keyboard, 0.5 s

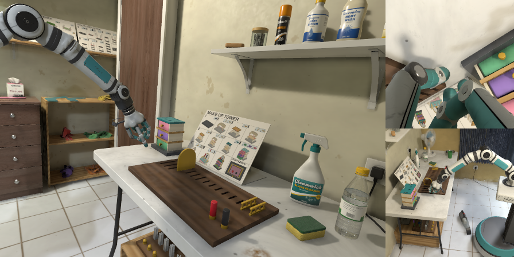R -223 298 1099, 41 86 30, 69 -51 52, 17, tips 0 -14 146, -20 7 93, 11 15 147, -11 15 147, -76 -25 147. Base. Camera 1153, 2 20 98, 100 -10 0

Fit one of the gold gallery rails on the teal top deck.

B -62 -112 0.2
